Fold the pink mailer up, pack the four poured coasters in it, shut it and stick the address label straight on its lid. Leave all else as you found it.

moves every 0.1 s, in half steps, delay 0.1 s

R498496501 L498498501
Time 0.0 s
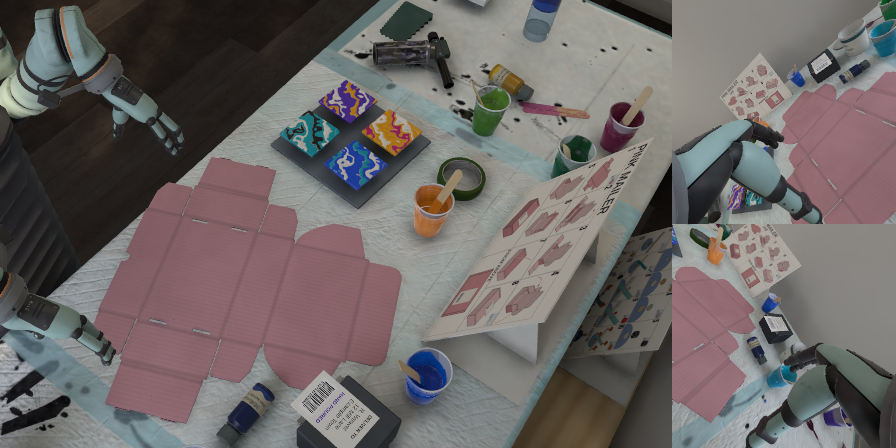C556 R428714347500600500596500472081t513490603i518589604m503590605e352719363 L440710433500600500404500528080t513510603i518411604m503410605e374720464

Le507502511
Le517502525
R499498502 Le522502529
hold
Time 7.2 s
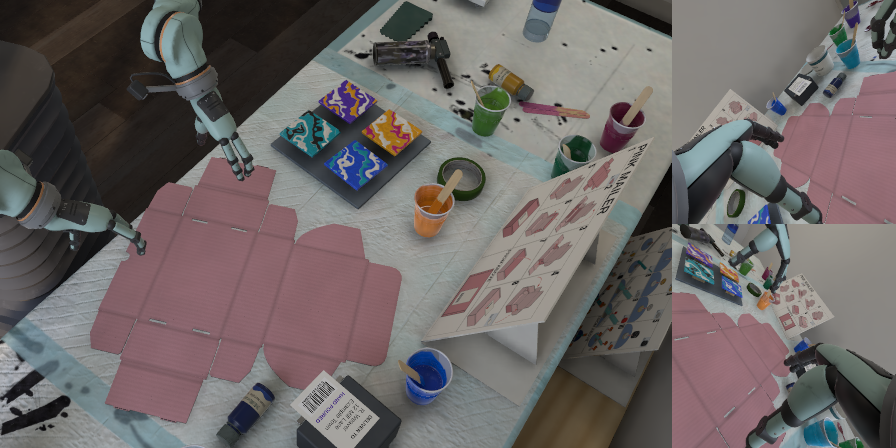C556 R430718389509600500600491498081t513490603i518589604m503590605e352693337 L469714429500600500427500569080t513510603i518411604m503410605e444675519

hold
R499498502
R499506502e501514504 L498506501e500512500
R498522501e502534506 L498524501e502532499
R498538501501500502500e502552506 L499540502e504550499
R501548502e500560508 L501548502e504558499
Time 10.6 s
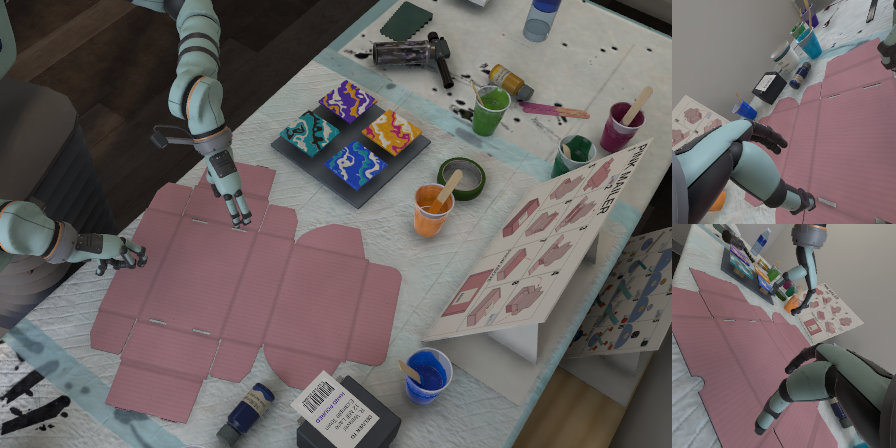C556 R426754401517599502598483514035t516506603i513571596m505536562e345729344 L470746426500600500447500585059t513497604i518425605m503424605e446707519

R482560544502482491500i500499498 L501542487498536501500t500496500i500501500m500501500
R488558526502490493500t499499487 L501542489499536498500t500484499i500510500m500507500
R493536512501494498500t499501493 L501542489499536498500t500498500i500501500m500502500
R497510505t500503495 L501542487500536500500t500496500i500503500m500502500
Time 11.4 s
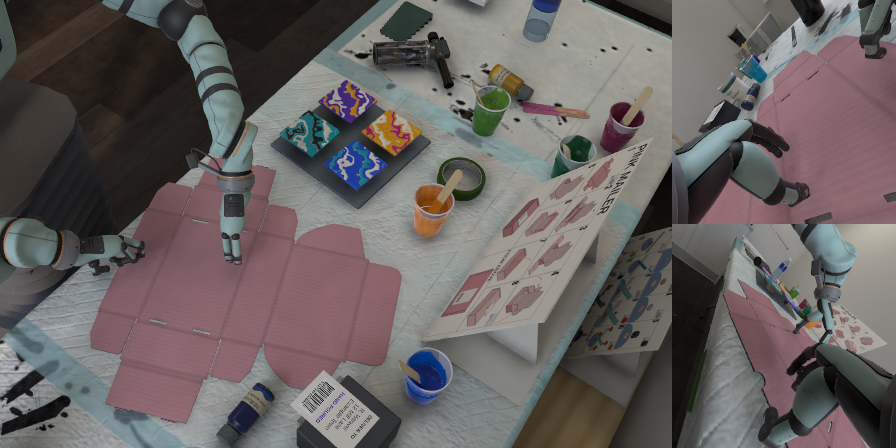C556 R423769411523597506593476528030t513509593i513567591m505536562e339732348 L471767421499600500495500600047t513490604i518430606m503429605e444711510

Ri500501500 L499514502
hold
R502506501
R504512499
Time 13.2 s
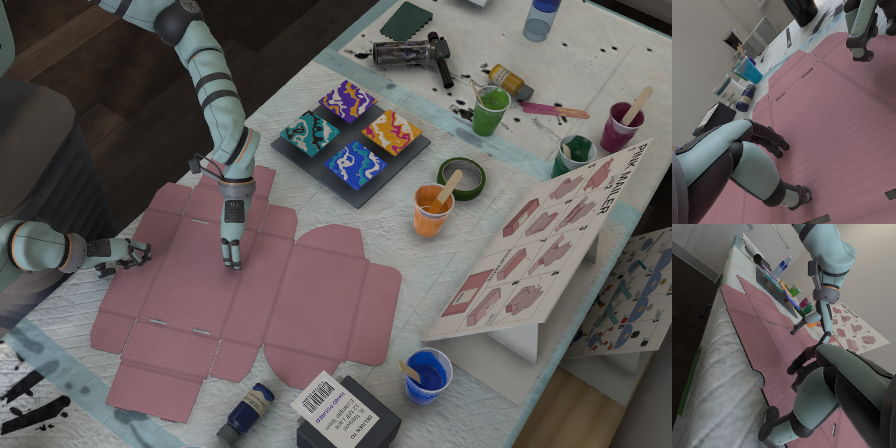C556 R425771411522597506593477528031t513509591i513569591m505536562e342732348 L471769420500600499497501600049t513492604i518430605m504430605e444712509

R490496503
R493504504
R499508502
R506506498t501500500 Lm500497501
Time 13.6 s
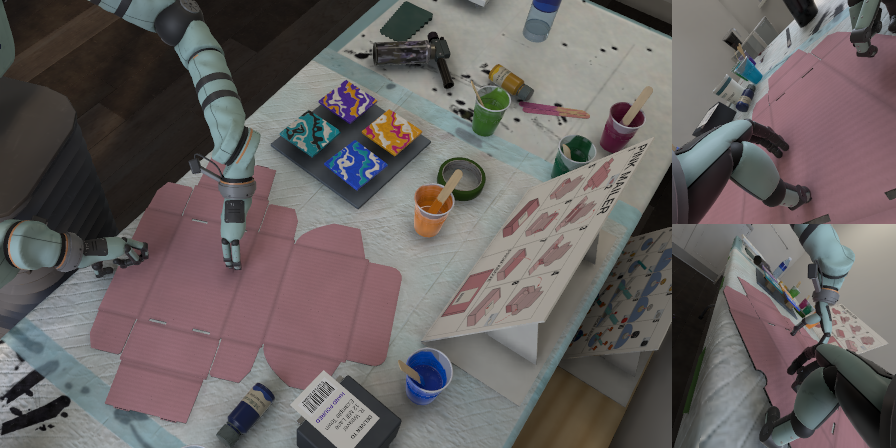C556 R424771411523597506593476528030t512510591i513569591m505536562e341732348 L471769420500600499497501600049t513492604i518429605m504430605e444712509

R512502497
R512502497
Rt500501500
R504498499
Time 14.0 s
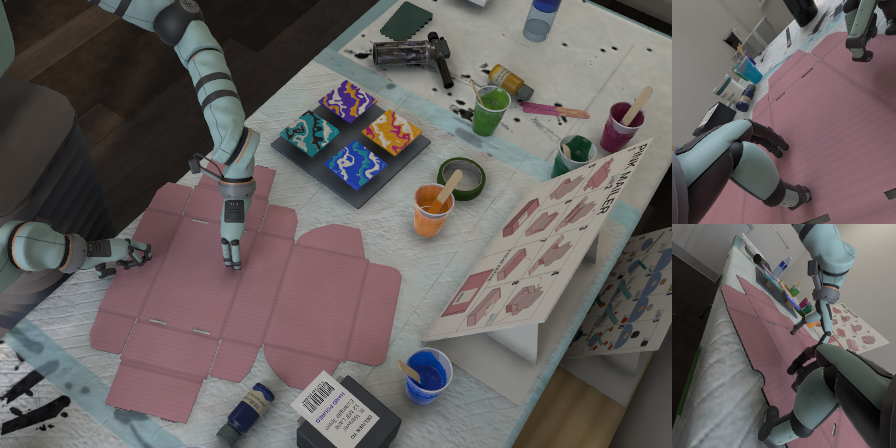C556 R425771410522597506593477528031t514509591i513569591m505536562e342732348 L471769420500600500497500600049t513492604i517429605m503430605e444712509

R504494501
R504486501t499501500
R504480501
R508474500t498502499
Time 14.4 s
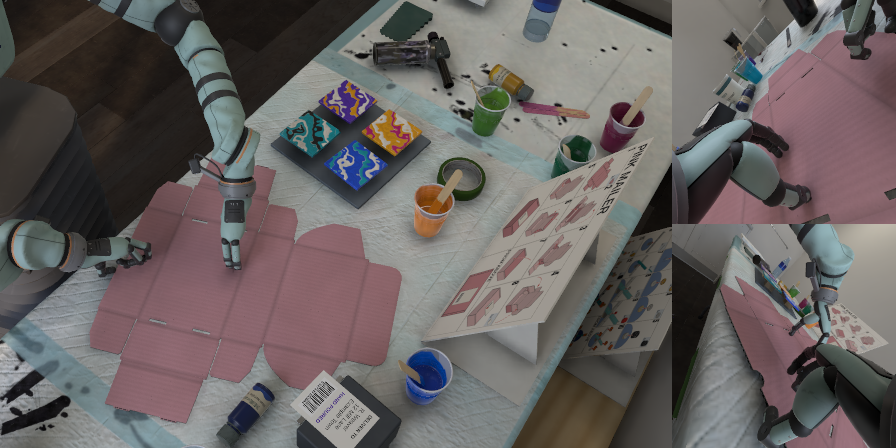C556 R425770410523597506593476528031t514509591i513569591m505536562e342732348 L471769420500600500497500600049t513492604i517429605m504430605e444712509

R512470497
R515466496 Lm500497501
R520464497
R526462497t498503498 Lm500497501
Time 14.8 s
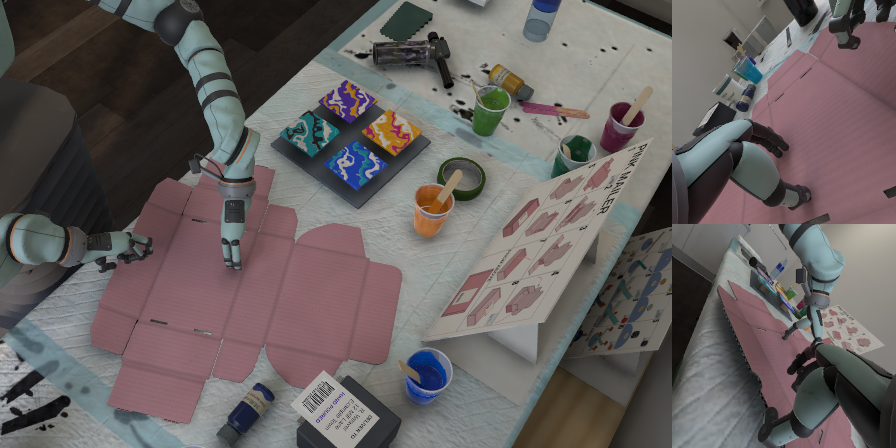C556 R427764410523597507593476528032t513508592i513569591m505536562e345731347 L471769420500600500497500600049t513492604i517429605m503429605e444712509

R532464496t498504498 Li501500500
R535468493
R541472491t498504498e541486489 Lt500502500
R547482490t498504498e543486491
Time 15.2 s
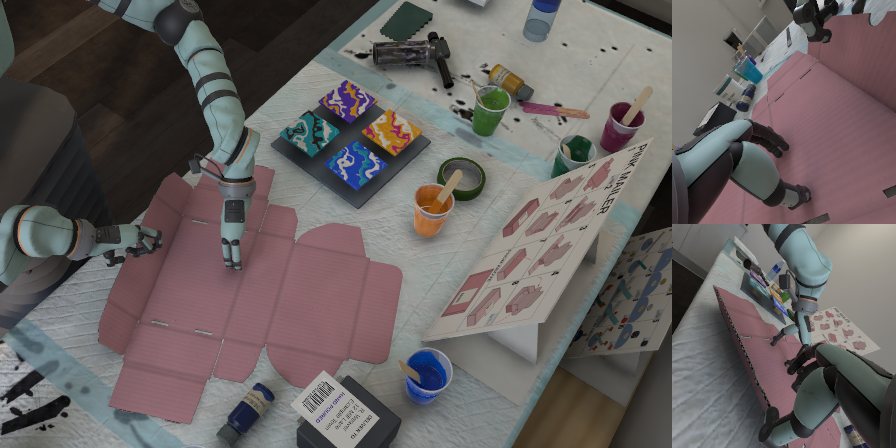C556 R433757408523597507593477528031t513509591i513569591m505536562e351730345 L471769420501600499497501600049t512491604i518429605m503429605e444712509

R553494488e540490496
R553506482499506498500e532496502 Lt500502501
R551512474499514498500 Lm501498501
R547516465500520500500t499500499 Lt500502501
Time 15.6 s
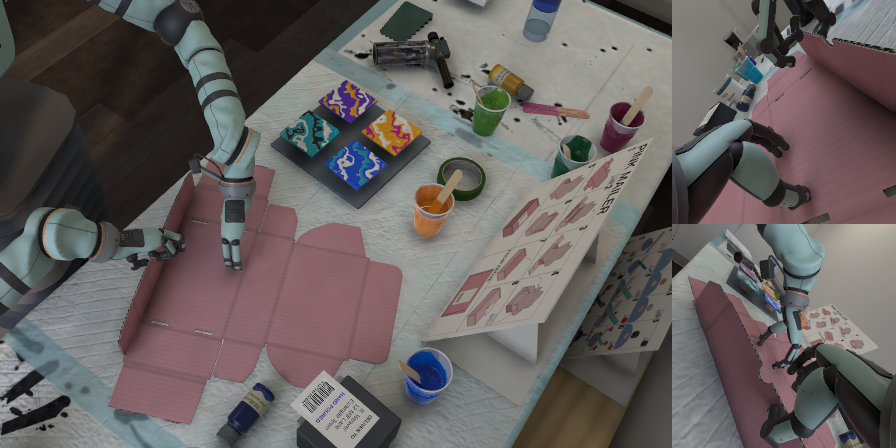C556 R444757405523597506594476525027t512513590i513569591m505536562e359728345 L471769420500600499497501600049t513491605i518429605m503429605e443712509

R540518463500524500500t499499499 Lm501498501
R533518469499520498500 Lt500503500
R526518479499514498500t499498500
R513512488t499498500
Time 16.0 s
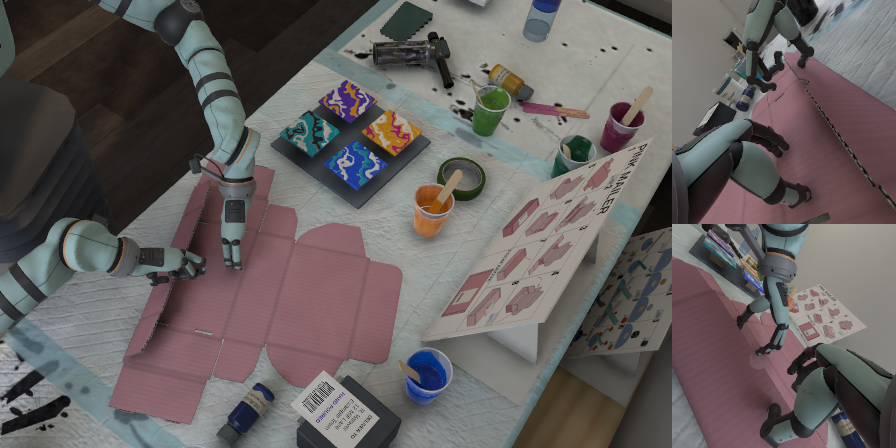C556 R452761398524597502597476510028t513512590i513569591m505536562e362730348 L471769420500600500497500600049t513491605i518429605m504429605e444712509

Rt499498500 Lt500503500
R503504497t498498500 Lt500504500
hold
Rt497498500
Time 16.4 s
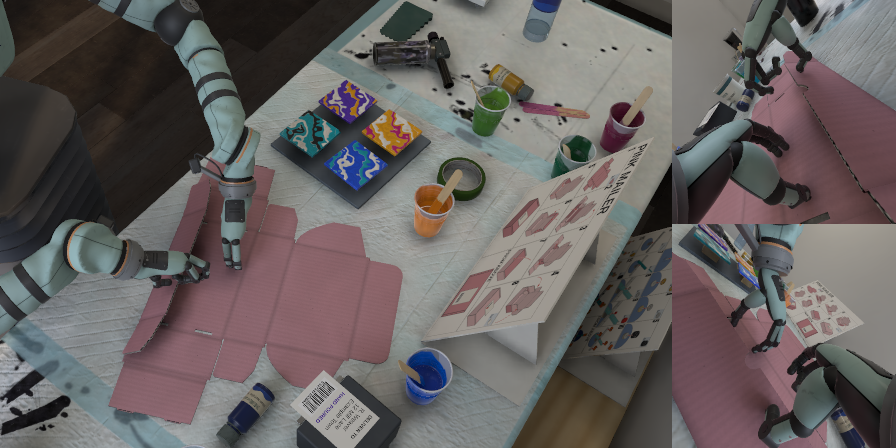C556 R453761398524597502597476508030t514510591i513569591m505536562e362731349 L471769420501600499497501600049t513491605i518429605m504429605e444712509

R499504498 Lm500499501
R486496502
R469484506500500500500 Lt500505500
R452480513
R439484518
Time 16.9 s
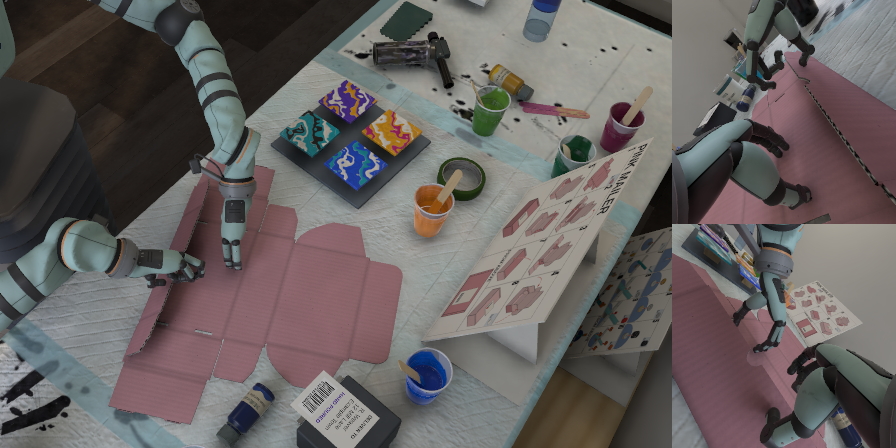C556 R450760398523597502597476507031t511509591i513569591m505536562e360731349 L471769420500600499497501600050t513492605i518429605m503430605e444712509

R433496521t500501499
R437506520e449506503 Lt499504499
R460506512t502501500e469502500
Re489500499
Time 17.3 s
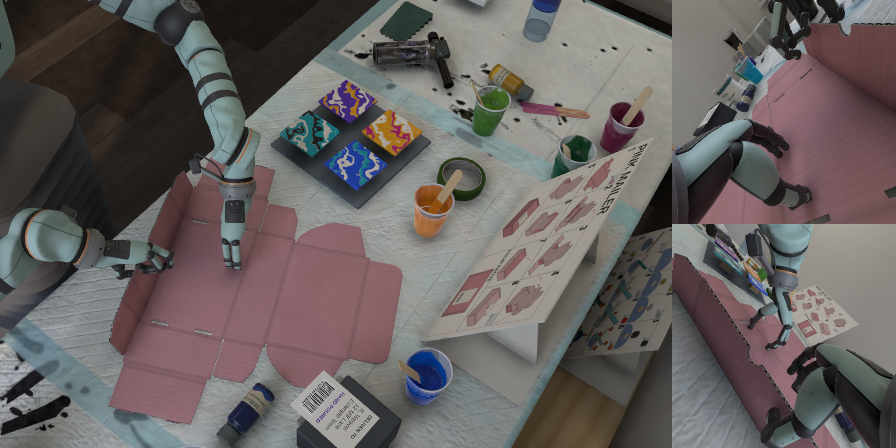C556 R436759401524597502597476507030t511510591i513569591m505536562e349733349 L471769420500600499497501600050t513492605i518429605m503430605e443712509

Lt500503500m501498501
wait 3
Lt499503501
Li499500500
hold
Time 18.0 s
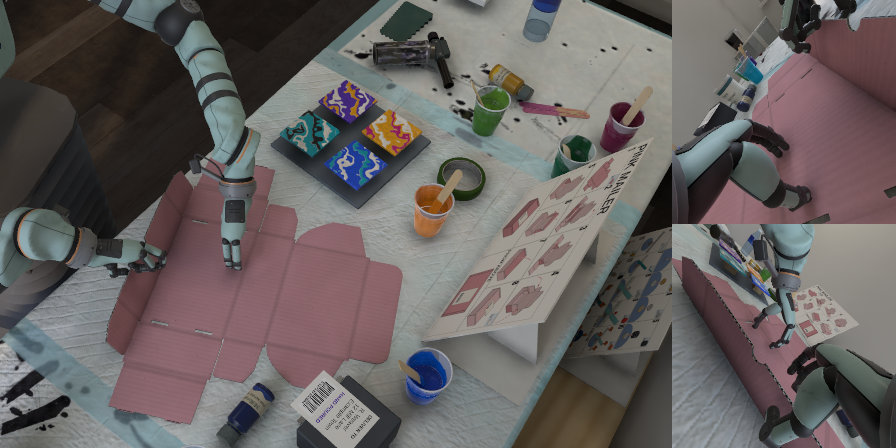C556 R434759402524597502597476508030t513510591i513569591m505536562e347733349 L471769420500600499497501600050t513492604i518429605m504429605e443713509

R502500499 Lm500498501
hold
R501498502
R497494495499494498500
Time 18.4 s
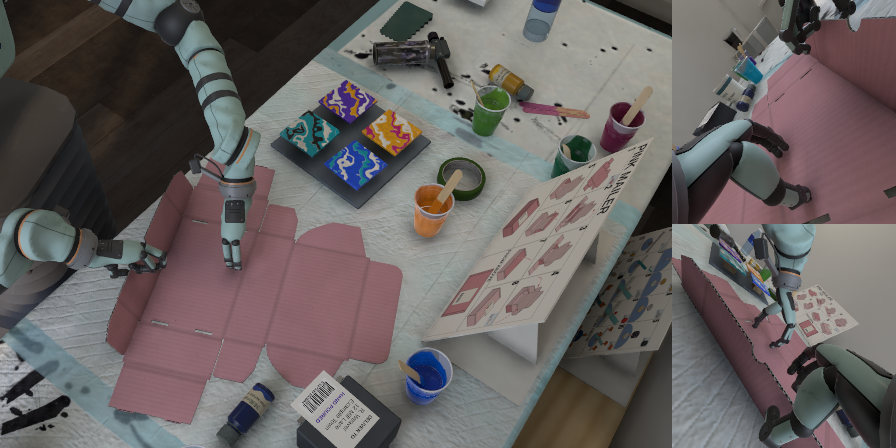C556 R435760401524597502597476508030t513510591i513569591m505536562e348733349 L471769420500600499497501600050t513492605i517429605m503429605e444712509

R488488476499480498500
R482482461501468498500
R481480457503464495500
R481480459503464495500
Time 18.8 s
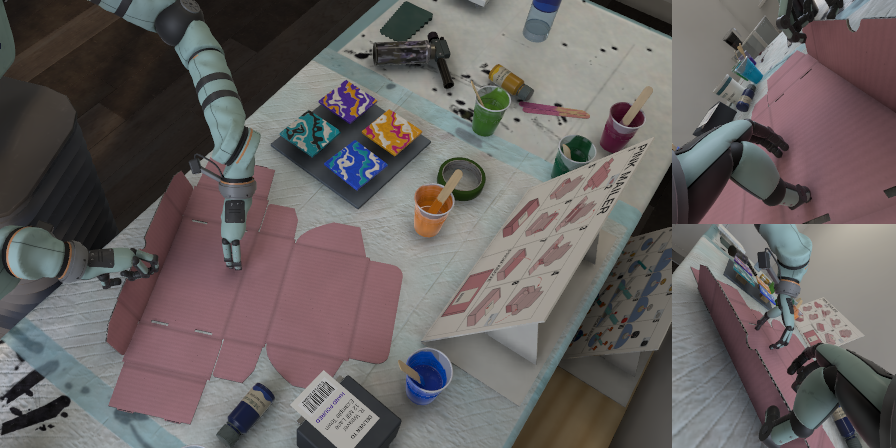C556 R432757396525597506594474524030t513510591i513569591m505536562e346724339 L471769420500600499497501600050t513492605i517429605m503429605e444712509

R481480459501464498500
R481482459501464498500
R481488459503462497500 Lm501497501
R486502460503468497500
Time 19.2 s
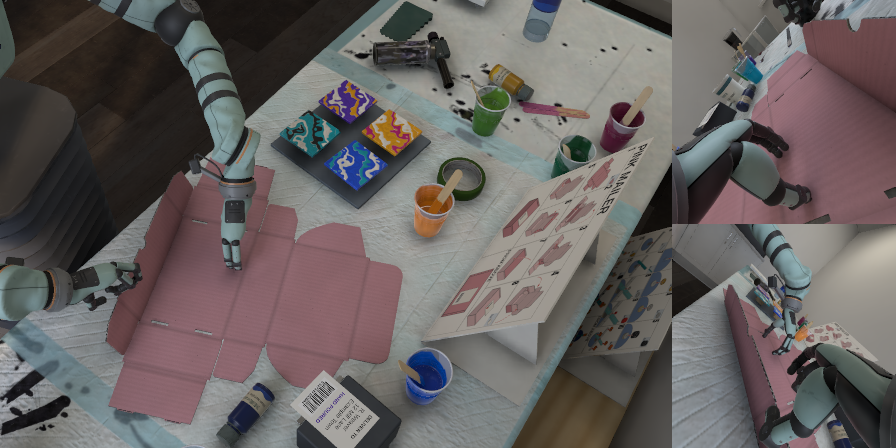C556 R428753387525596514583471548030t513510591i513569591m505536562e344702325 L471769420500600500497500600050t513492605i517429605m503430605e444712509

R494530470501482498500
R508538482500490500500
R525512483501492502500
R540492486501490502500
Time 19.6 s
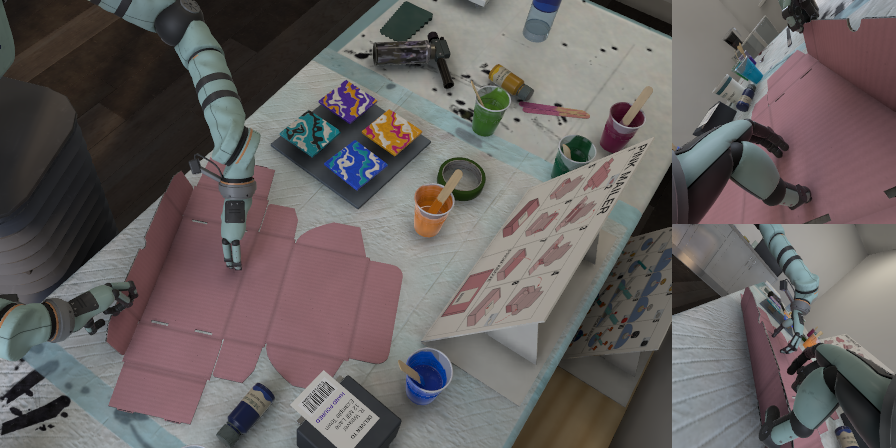C556 R428759381524595519575469559030t513510591i513569591m505536562e348690320 L471769420500600500497500600050t513492605i517429605m504430605e444712509

R550490495500484500500
R554492501500478500500e621418514
R551490512500474500500e623422528
R541488531499470502500 Lt499503499
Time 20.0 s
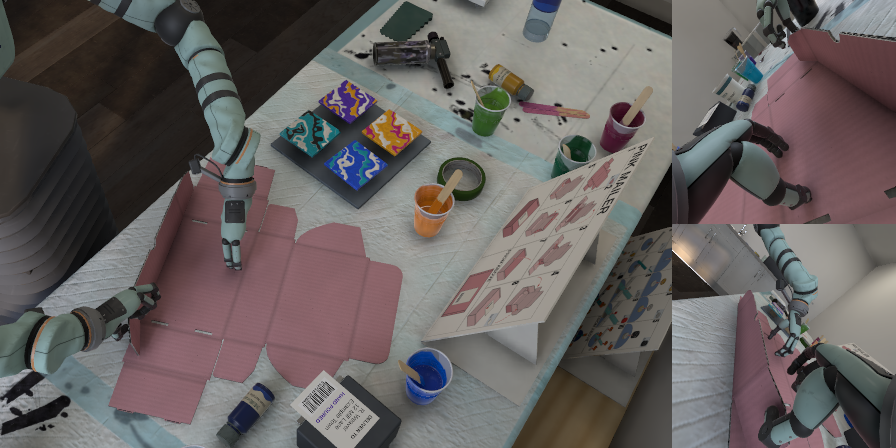C556 R439757380522595522566468568030t513510591i513569591m505536562e368676321 L471769420500600500497500600050t513492605i517429605m504430605e444712509

R526488545499470502500
R508488556499470502500
R493490560499472502500 Lm500496501
R483494560498472501500 Li501500500
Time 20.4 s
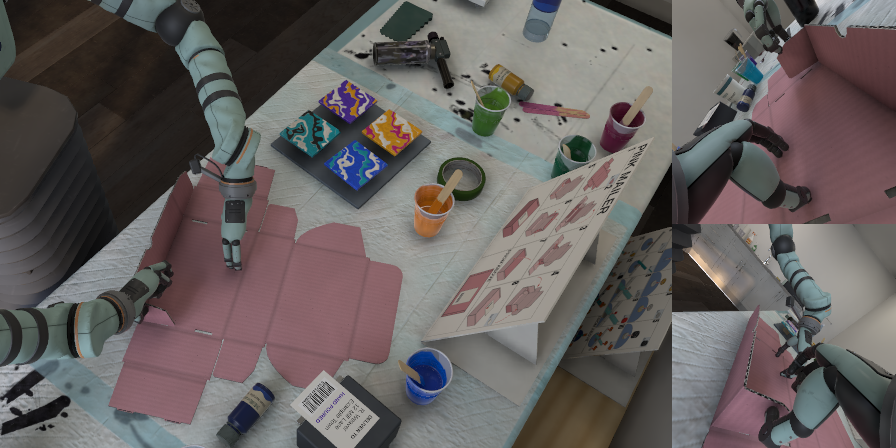C556 R443755389516595526550469581031t513509591i513569591m505536562e387666329 L471769420500600499497501600050t513493604i517429605m504430605e443712509

R471502557500474500500t499501499 Lt499502501
R462508551501478502500
R461514539501480502500 L497514505
R464516530500484500500
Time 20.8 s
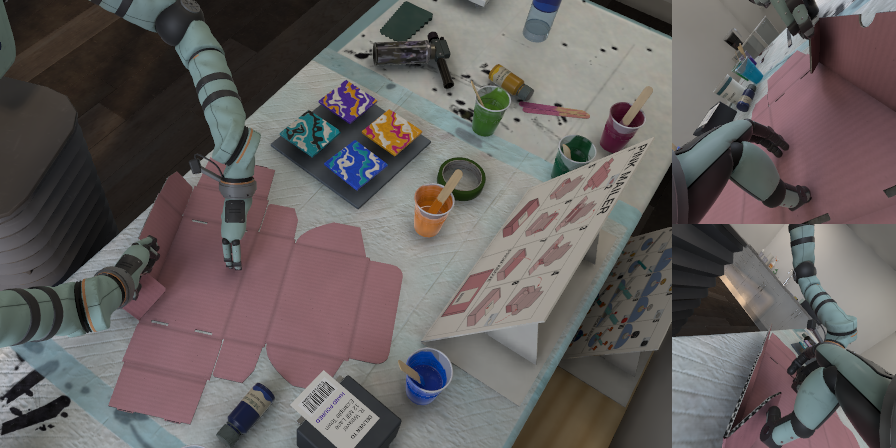C556 R435756401511595528534470589029t512511591i513569591m505536562e394665333 L471769420500600499497501600050t513492604i518429605m504429605e443712509

R472514520500490500500t501500500
R481512513 Lt499503500
R490508509 Li499501500
Rt502499500 Lm500497501
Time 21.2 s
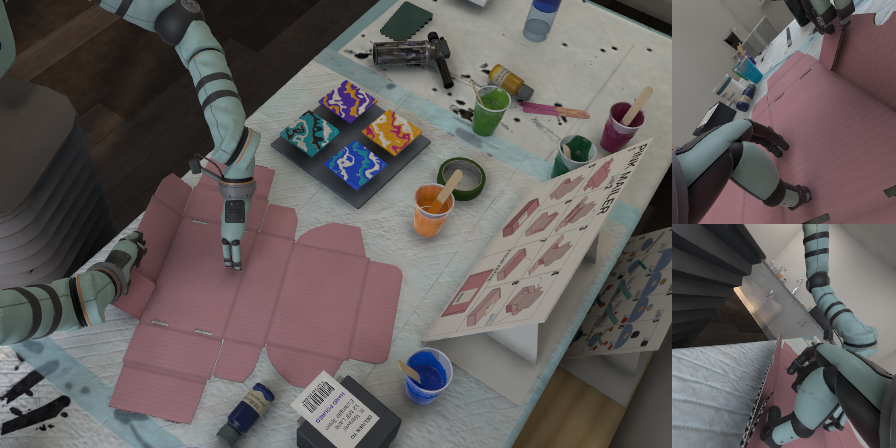C556 R430760404509595529528470591029t512511590i513569591m505536562e394668333 L471769420500600500497500600050t513492604i518429605m503429605e444712509

hold
hold
hold
hold
hold
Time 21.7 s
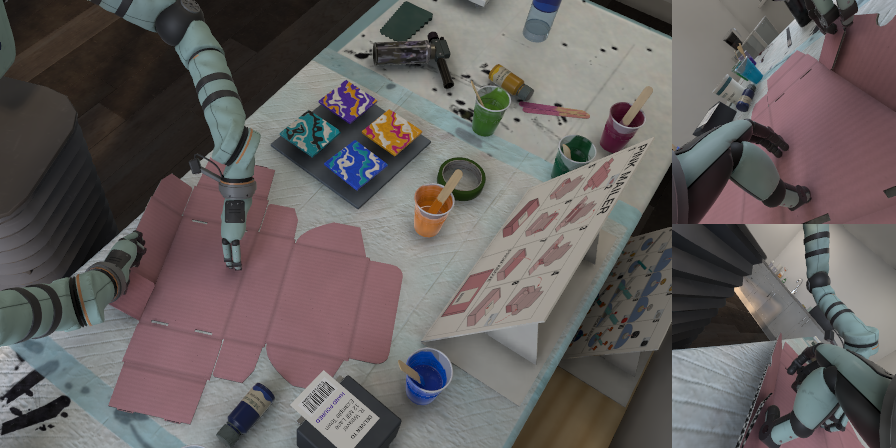C556 R430760404509595529529470591030t513510591i513569591m505536562e394669333 L471769420500600499497501600050t513492604i517429605m503429605e443712509

hold
R503496497500502500500 Lt499503501
R519484485500508500500
R534472471500516500500
R535470454500526500500t500499500
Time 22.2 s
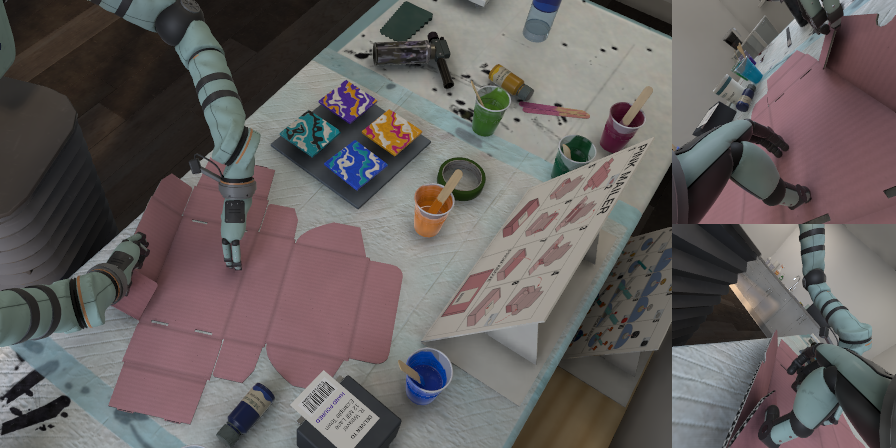C556 R433758402510595529532470590030t514510591i513569591m505536562e394668333 L471769420500600500497500600049t513492605i517430605m503429605e444712509

R526478442500532500500
R508490436500534500500t499500500 Lt500499500i500502500m500500501
R496494435500534500500 Lt500494499i500505500m500503500
R503470448500524500500 Lt501488499i500508500m500505500
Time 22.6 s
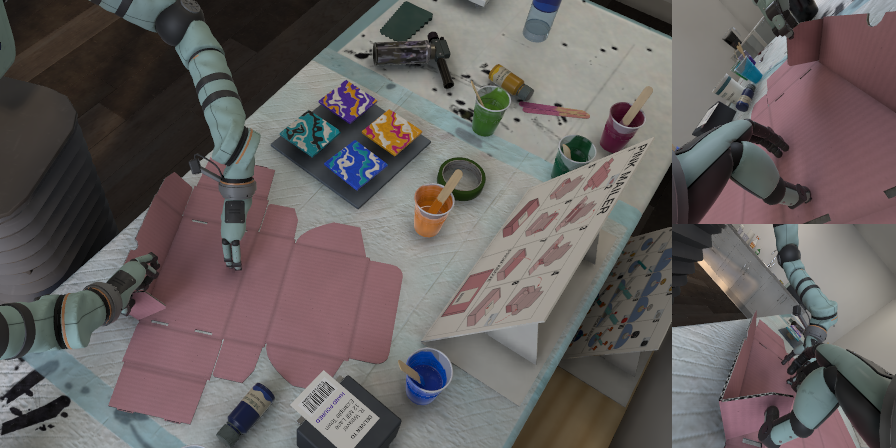C556 R437754389516595525553470579030t513510591i513569591m505536562e384666327 L471769420500600500497500600049t513492605i517431605m503429605e444712509

R521448461498514501500
R554468463496506501500 Lt501491500i500504500m500503500
R582500458496500501500 Lt501493500i500501500m500501500
R594516455497498503500 Lt501496500m500499500
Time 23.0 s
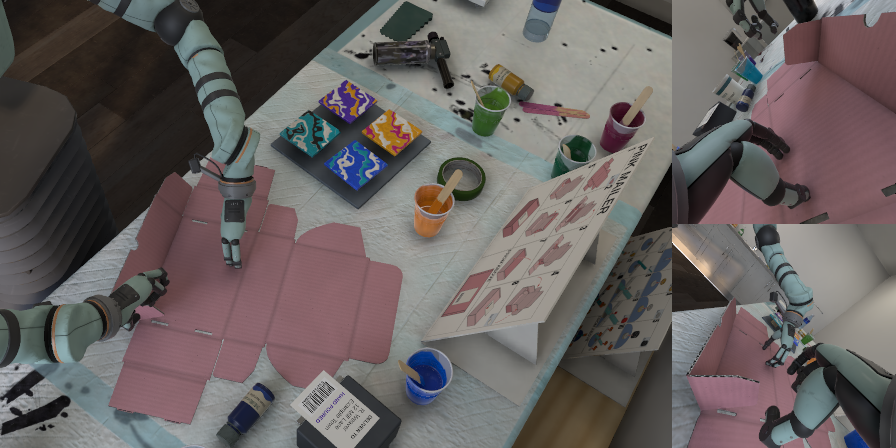C556 R445748379519596523560471574030t513510591i513569591m505536562e381659326 L471769420500600500497500600044t512490605i517433605m503432605e443712509

R593516453497498503500 Lt501497500i500499500m500498500
R593516453494498502500e565524543 Lt500498500i500498500
R592518456494498502500e558546541 Lt500499500
R578530459497498503500e547566537 L499514502500500500500i500497500
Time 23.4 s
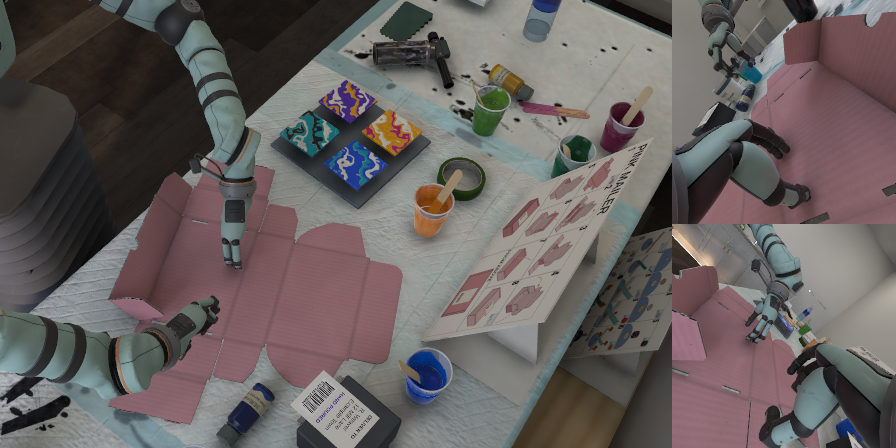C556 R466752368516597521559474576030t513510591i513569591m505536562e397661336 L471769420500600500497500600045t513491604i517433605m503432605e444712509

R561542464496500501500
R533554475
R509560487
R498558492 Lt500499500m500498500
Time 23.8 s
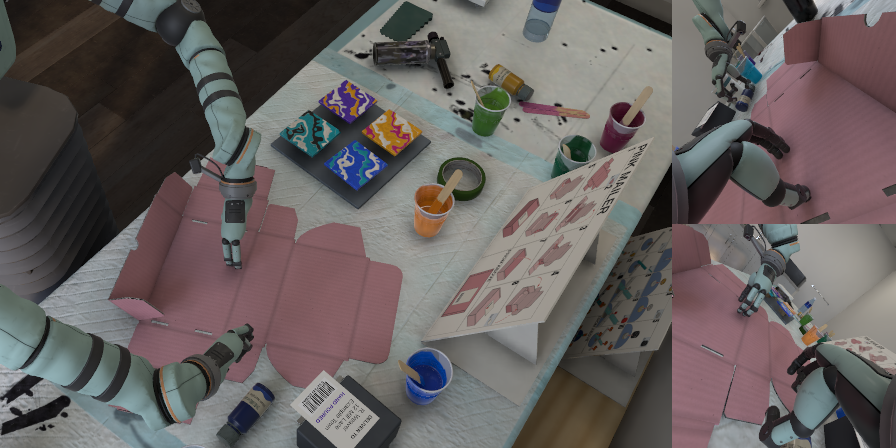C556 R476762362514597519559476577030t513510591i513569591m505536562e405675344 L471769420500600500497500600045t513491604i518434605m503432605e444712509

R497550497
R498536501
R501522504 L499514504
R501510504 Lt500500501
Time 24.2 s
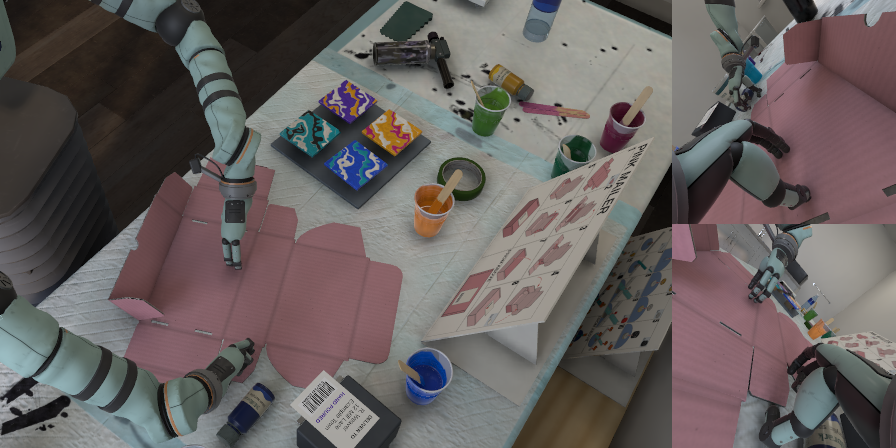C556 R476771361515597519559476577030t513510591i513569591m505536562e406686347 L471769420500600500497500600046t513491604i517434605m503431605e444712509

R499506504 Lm500499501
L499514502
hold
hold
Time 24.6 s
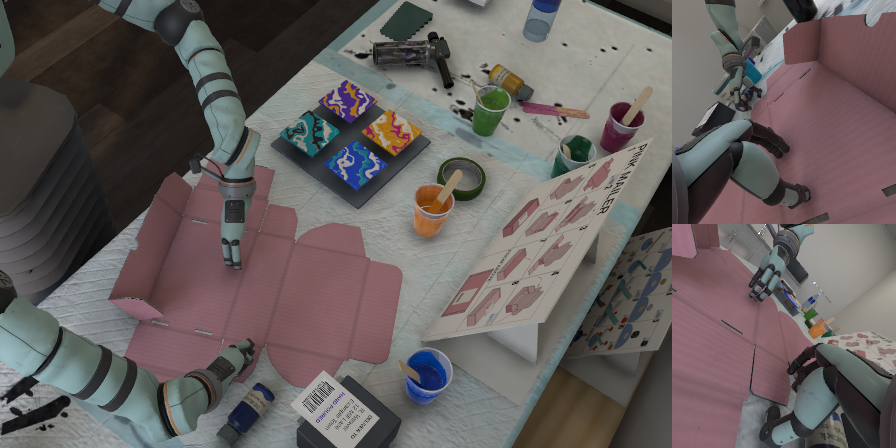C556 R476772361515597518559476577030t512510591i513569591m505536562e406687347 L471769420500600500497500600046t512491605i517432605m503431605e444712508

R501502504
R501500504 Li500498500
R501500512t501500500
R503498518
R502494514
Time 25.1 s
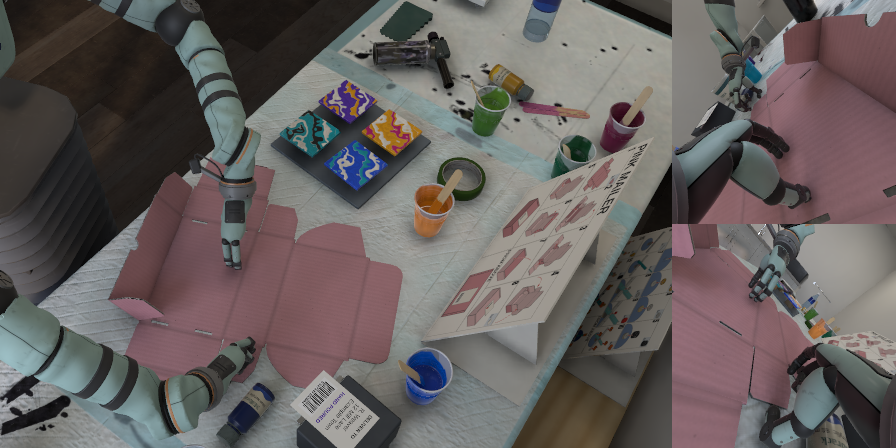C556 R477771362515597518559476577030t513510591i513569591m505536562e406687347 L471769420500600500497500600047t513491605i517432605m503431605e444712508

R499490504
R499492496
R498496492
R498502494
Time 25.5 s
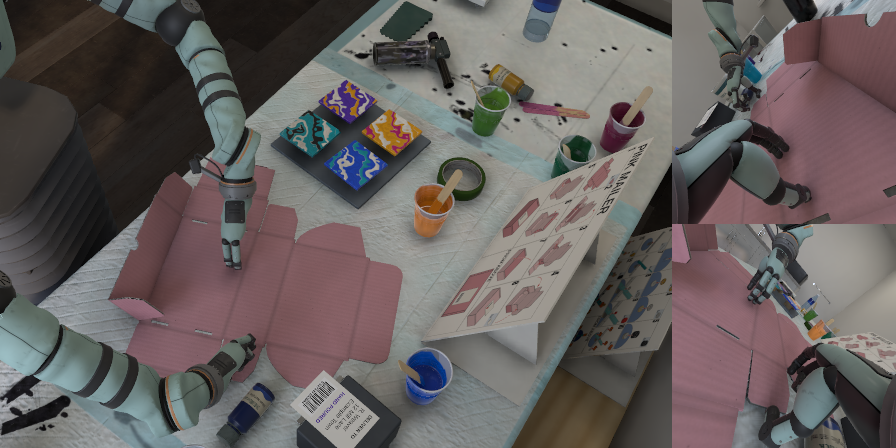C556 R477770362515597519559476577030t513510591i513569591m505536562e406685347 L471769420500600500497500600047t513491605i517431605m503431605e444712509

R500508500
R500506508
R502500514
Rt499500500
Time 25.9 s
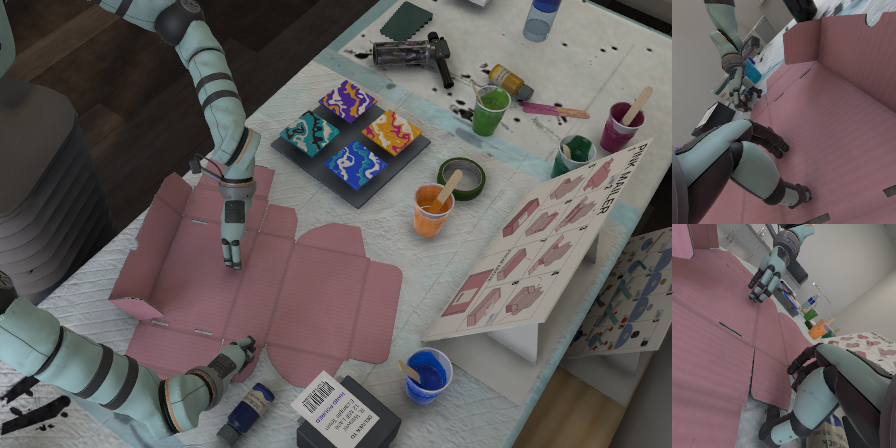C556 R477771362515597519559476577030t513510591i513569591m505536562e406687347 L471769420500600500497500600047t513491605i517431605m503431605e444712509

R502500506
R502498506
R502494506
R502486506t500501500
R502478506
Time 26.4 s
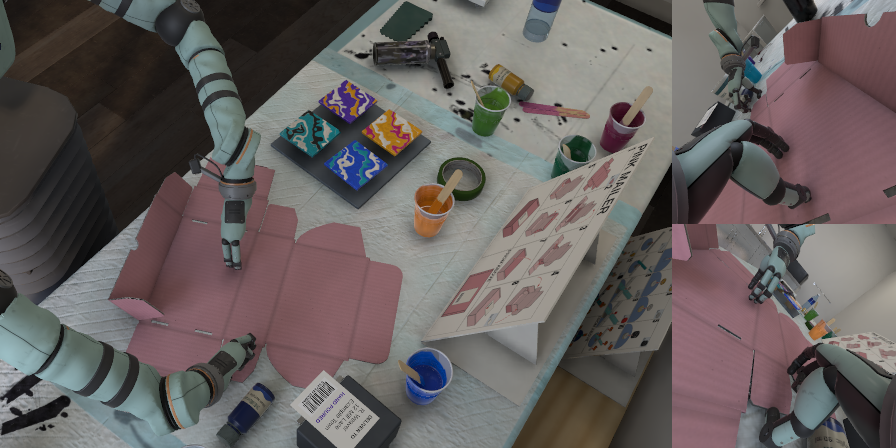C556 R477771363515597519559476577031t512509591i513569591m505536562e406686347 L471769420500600500497500600047t513492605i517431605m503431605e444712509

R503474510
R504472514501500502500t501502499
R505468517
R506464523t502503499
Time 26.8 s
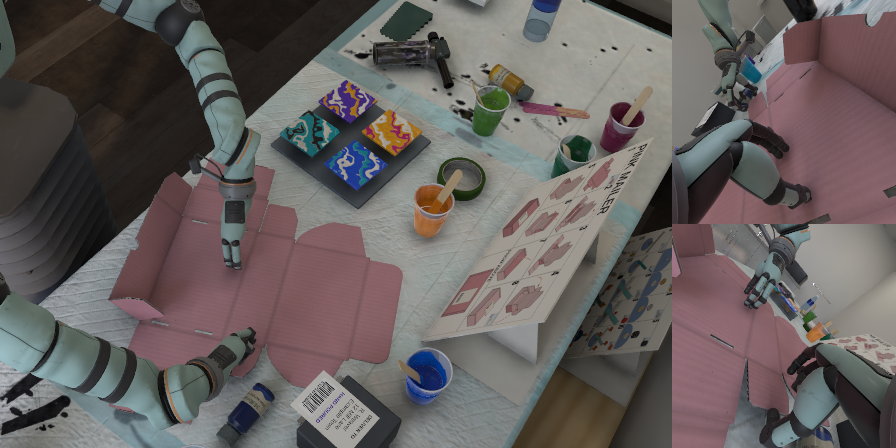C556 R477766364515597519559476577031t511509591i513569591m505536562e406681345 L471769420500600500497500600047t513492605i517431605m503432605e444712509

R508466529
R508470531t502502499
R509472535
R511478541
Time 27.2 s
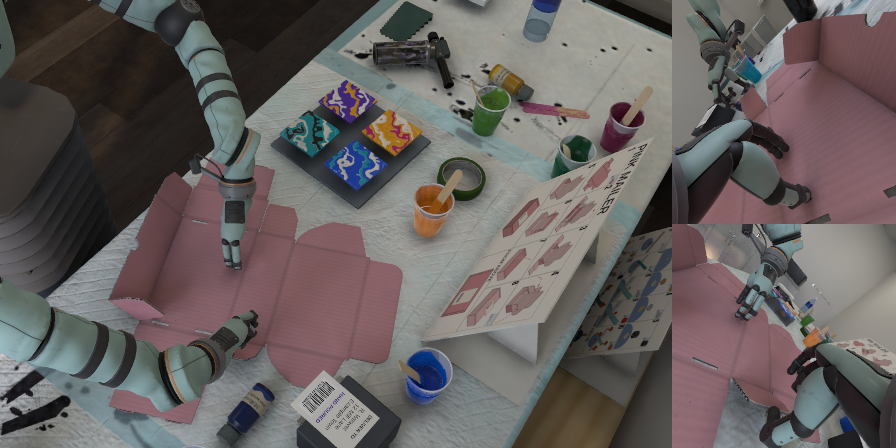C556 R478759369514597518559477577030t512510591i513569591m505536562e406674345 L471769420500600500497500600047t513492605i517431605m503432605e444712509

R510486547
R511494549t501500500
R513504548t501499500
R513512548
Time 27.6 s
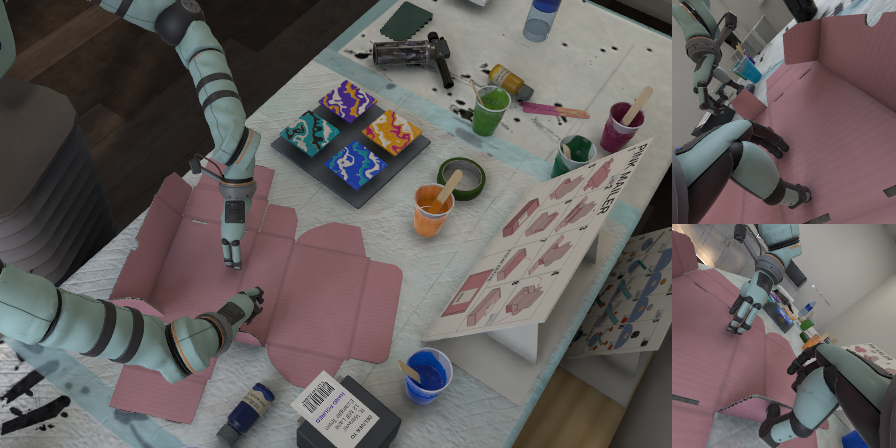C556 R480756378514597519559477577028t514512590i513569591m505536562e408671347 L471769420500600500497500600047t513492605i517431605m503431605e444712509

R510520547t500499500
R510524547t500499500
R509530543
R509534535t499499500
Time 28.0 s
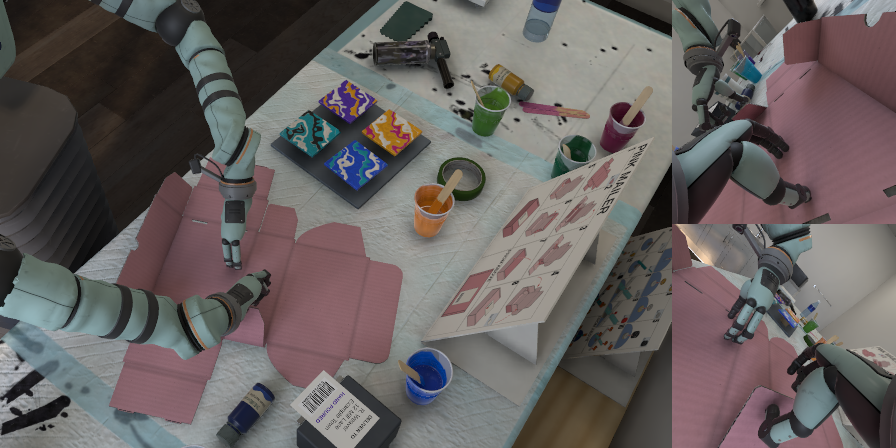C556 R482761388514597519559476577029t514511591i513569591m505536562e412675352 L471769420500600500497500600047t513492605i517431605m503431605e444712509

R507536527
R505532519t499499500
R501520510
hold
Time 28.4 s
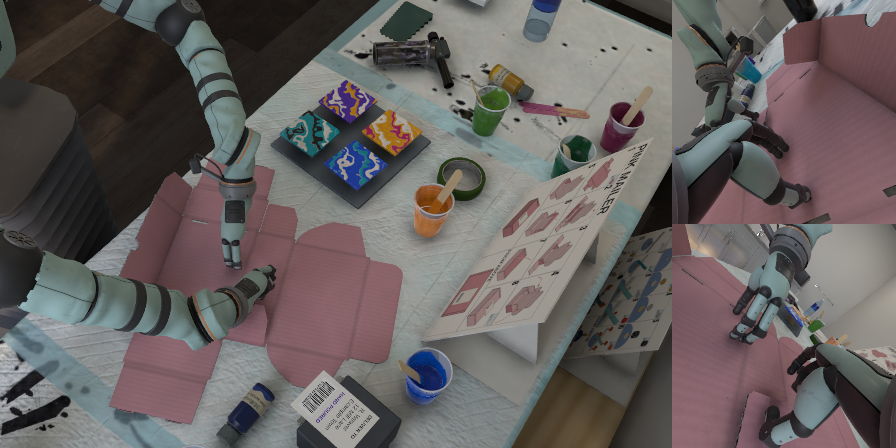C556 R484769394514597519559476577030t513510591i513569591m505536562e414682357 L471769420500600500497500600047t513491605i517431605m503431605e444712509

hold
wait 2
R499498498
R495474483t501499500
R491448465e491450473
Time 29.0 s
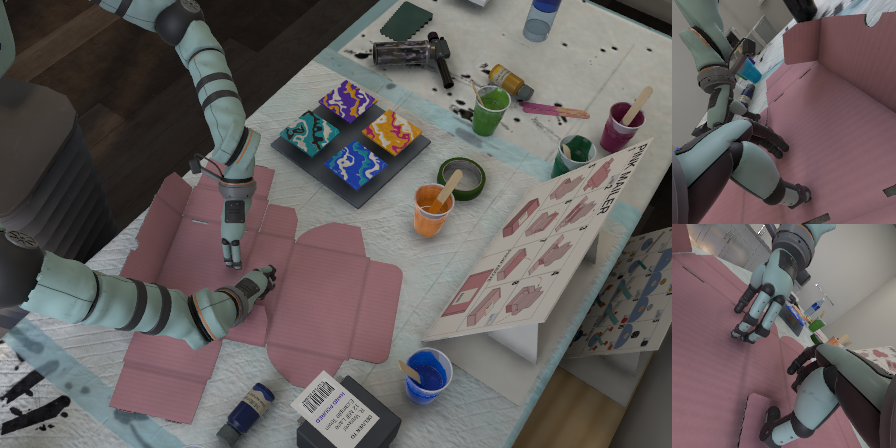C556 R484769394514597519559477577030t512510591i513569591m505536562e414683357 L471769420500600500497500600047t513491605i517431605m503431605e444712508

R486448448
R485462436
R484482432t500501500
R485496436
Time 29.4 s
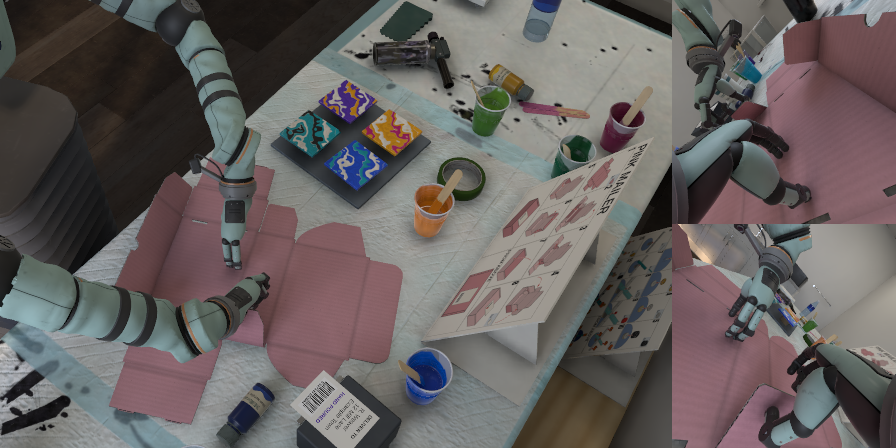C556 R481759383515597519559476577031t513509591i513569591m505536562e410673350 L471769420500600500497500600047t513491605i517431605m503431605e444712508

R490500461
R497500488
hold
hold
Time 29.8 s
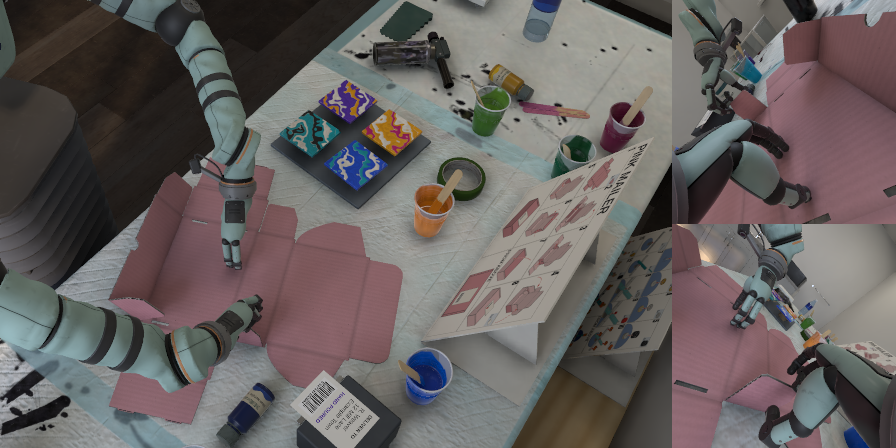C556 R479759374514597519559476577030t513510591i513569591m505536562e408673347 L471769420500600500497500600047t513492605i517431605m503431605e444712509

R485468481
R464442458
R442462445
R425496441
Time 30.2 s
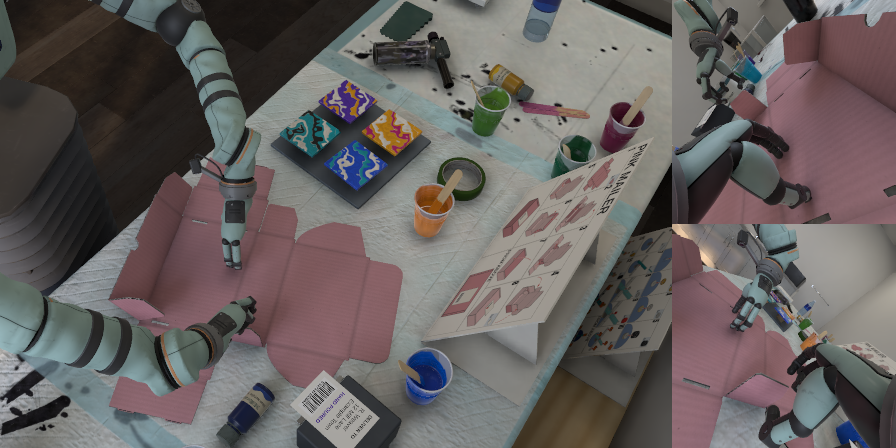C556 R476753370515597519559476577030t513510591i513569591m505536562e404667342 L471769420500600500497500600047t513491605i517431605m504431605e444712508

R416512439
R414516438
R416520439
R424526445
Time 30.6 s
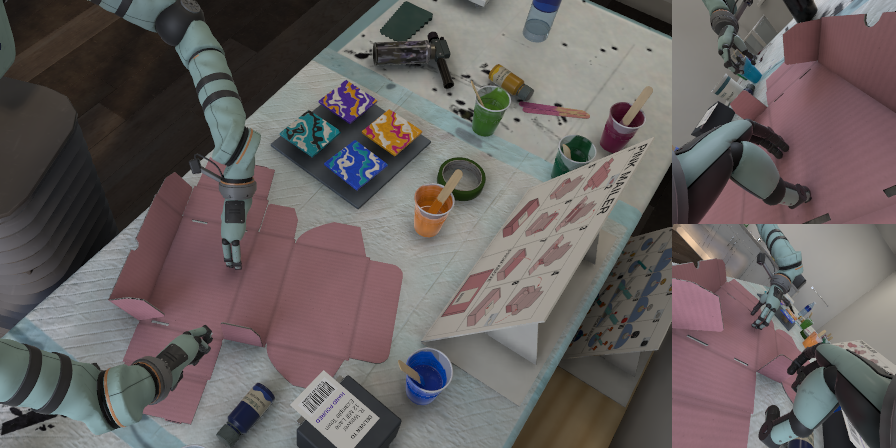C556 R458754356515597519559476577030t513510591i513569591m505536562e391665331 L471769420500600500497500600047t513492605i517431605m503431605e444712509

R450540459
R477554475
R491556488
R497548495
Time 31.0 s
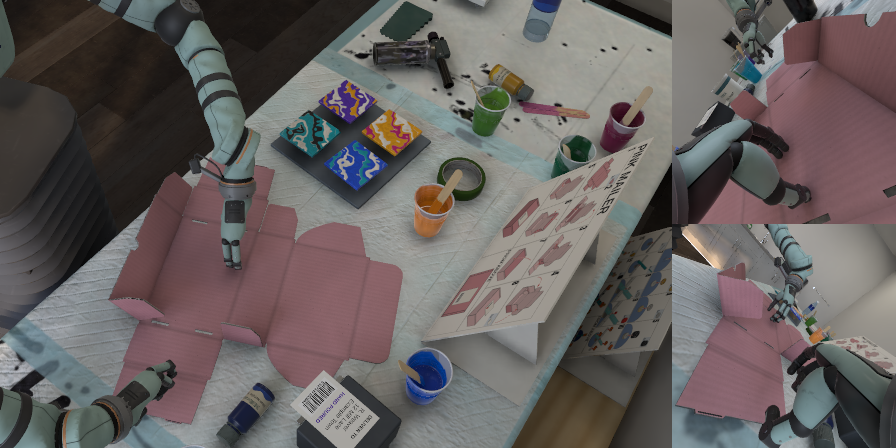C556 R447764347515597519559476577030t513510591i513569591m505536562e384671327 L471769420500600500497500600047t512492605i517431605m503431605e444712509

R500534500
R501522504
R501510504
hold
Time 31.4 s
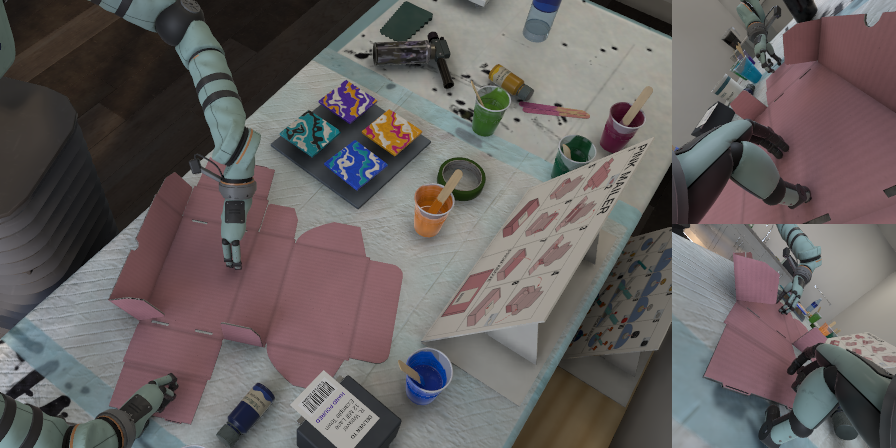C556 R447771346514597519559476577029t513511591i513569591m505536562e386678328 L471769420500600500497500600047t513492605i517431605m503431605e444712509

Rt500499500
hold
hold
R501502504
R501500504t501498500
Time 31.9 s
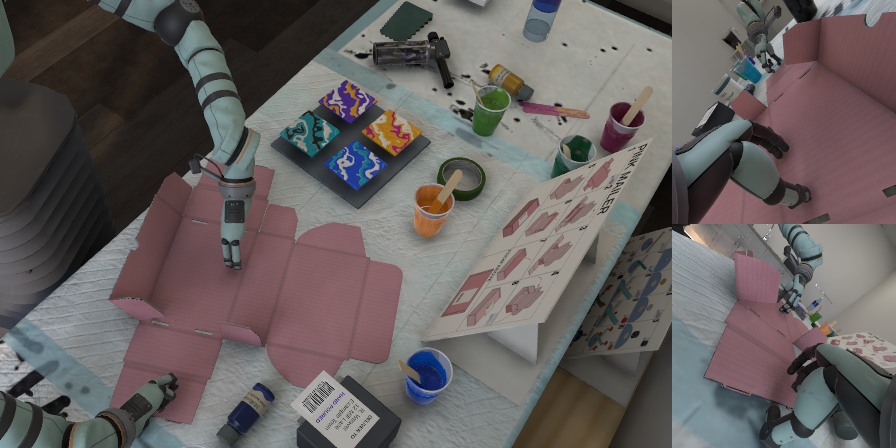C556 R447772346514597518559477577029t512511590i513569591m505536562e386678328 L471769420500600500497500600047t512491605i517431605m503431605e444712508

R503500512
R503500518
R502496514
R502490506
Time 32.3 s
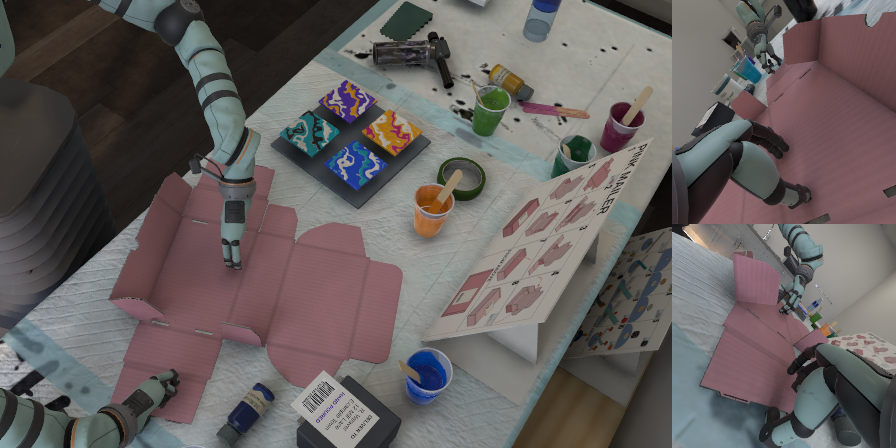C556 R447771348514597518559477577031t513509591i513569591m505536562e386677328 L471769420500600500497500600047t512492605i517431605m503431605e444712508

R501490496
R497496490t500501500
R498502494
R501506502
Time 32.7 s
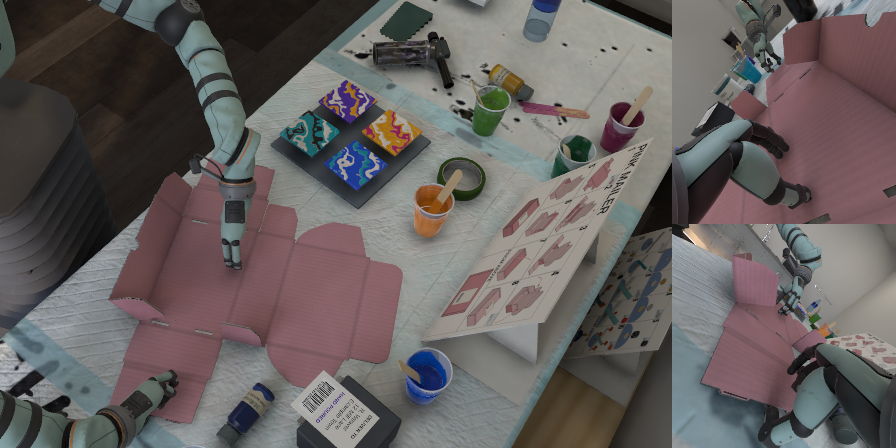C556 R447771346514597519559476577031t513509591i513569591m505536562e385677328 L471769420500600500497500600048t513492605i517431605m503431605e444712508

R502506508
R504502514
hold
hold
